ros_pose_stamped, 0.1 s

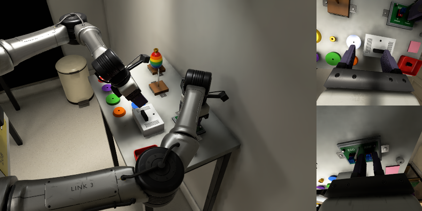R 643 -70 45, 0 1 -100, 1 -100 -1, 20. L 499 67 108, 47 0 -88, 1 -100 1, 66. Base. Camera 299 -545 684, 30 65 -70, 91 -42 -1
right_pose: {position: {x: 0.6434, y: -0.0703, z: 0.0452}, orientation: {x: -1.000, y: -0.003, z: 0.000, w: 0.003}}
right_gripper: {position: 0.0197}
left_pose: {position: {x: 0.4985, y: 0.0669, z: 0.1080}, orientation: {x: 0.970, y: 0.005, z: 0.242, w: 0.002}}
left_gripper: {position: 0.0665}
base: {forward: 0.0000, left: 0.0000, turn_left: 0.000}

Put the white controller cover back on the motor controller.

right_pose: {position: {x: 0.6434, y: -0.0703, z: 0.0512}, orientation: {x: -1.000, y: -0.003, z: 0.001, w: 0.002}}
left_pose: {position: {x: 0.4991, y: 0.0619, z: 0.1050}, orientation: {x: 0.970, y: 0.005, z: 0.242, w: 0.002}}
left_gripper: {position: 0.0545}
base: {forward: 0.0001, left: 0.0001, turn_left: 0.000}
